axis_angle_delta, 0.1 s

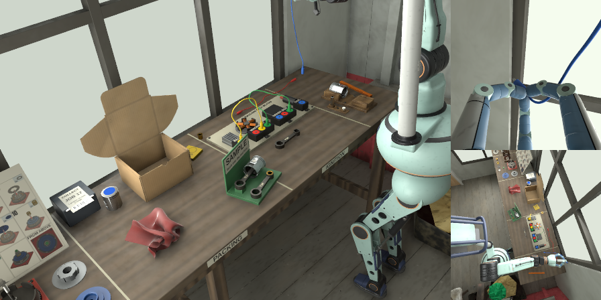R 590 -116 474, 96 -27 -10, 29 86 43, 2, tips 0 -8 130, 8 3 132, -10 3 132. Base. Camera -496 1326 947, 62 -53 -58, -70 -70 -11

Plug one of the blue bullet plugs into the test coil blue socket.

position: -3.2 -2.9 0.9; rotation: 0.80 -0.36 -0.48 14.5; gripper: 0.0; thumb: 0.0 0.0 0.0; index: -0.7 -0.2 -0.4; middle: 0.7 -0.1 -0.4
base: 0.0 0.0 0.0
